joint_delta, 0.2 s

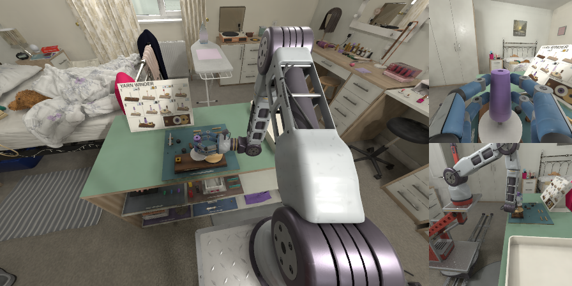R joints 10 62 123 -86 -90 83, 695 174 951, 24 97 0, 97 -24 3, 28, tips 18 -21 148, 18 22 148, -18 24 148, -18 -25 148. Torso joints 488. Base. Head -10 49. Camera 248 176 1456, 65 -11 -75, -17 -98 0

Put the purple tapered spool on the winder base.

R500531482501501487485t500505499i500491497m500485495r500516495 E500500
